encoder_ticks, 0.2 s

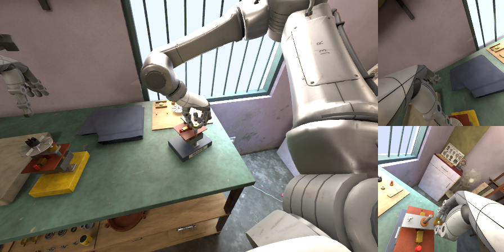R joints 115 59 -111 109 -74 103 -13, 481 -248 155, 0 -2 -100, -27 -96 2, 14, tips 16 35 134, 26 67 135, 7 65 135, -11 43 65. L joints 78 57 -44 115 67 -99 66, 658 191 275, 0 0 -100, -100 0 0, 104, tips 9 10 133, 25 -112 135, 6 -113 135, -11 -113 131. Torso joints 627. Base. Head -27 41. Camera 131 -38 494, 67 -35 -65, -46 -89 0
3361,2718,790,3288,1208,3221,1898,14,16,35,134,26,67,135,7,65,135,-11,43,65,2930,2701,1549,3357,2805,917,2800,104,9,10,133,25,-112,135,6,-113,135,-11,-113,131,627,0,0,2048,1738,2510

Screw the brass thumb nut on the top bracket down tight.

3338,2713,762,3203,1335,3232,2068,0,18,53,128,24,59,132,6,58,132,-11,44,63,2928,2701,1549,3358,2804,918,2801,104,9,10,133,25,-112,135,6,-113,135,-11,-113,131,628,0,0,2048,1738,2509
